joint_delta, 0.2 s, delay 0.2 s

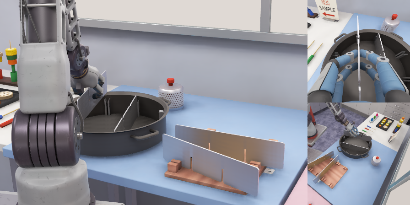R joints -15 17 136 24 -22 74, 811 108 151, 75 4 -66, 7 -100 1, 0, tips 18 -6 146, 18 7 146, -18 6 146, -18 -7 145. Torso joints 447. Base. Camera -631 -463 656, 91 24 -34, 24 -97 -3

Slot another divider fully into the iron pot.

R494537509477447527500t500523485i500465477m500467478r500531479 B500500500
